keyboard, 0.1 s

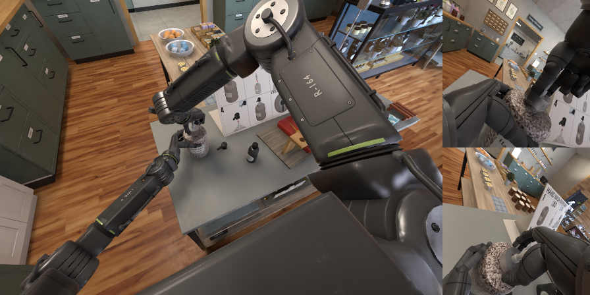R -104 473 436, 0 100 1, 45 -1 89, 49, tips 12 9 105, 20 70 105, 4 70 105, -9 35 49, -18 35 44. L -115 524 432, 77 26 58, 60 0 -80, 81, tips 14 14 101, 17 -88 105, 3 -87 106, -11 -86 102, -23 -83 88. Base. Head -25 54. Camera 1481, 0 81 59, 100 0 0

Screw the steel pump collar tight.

R> f1 s1 q12 x1 index 0 -1 0 ring 0 0 1 L> x7 ring 0 1 0
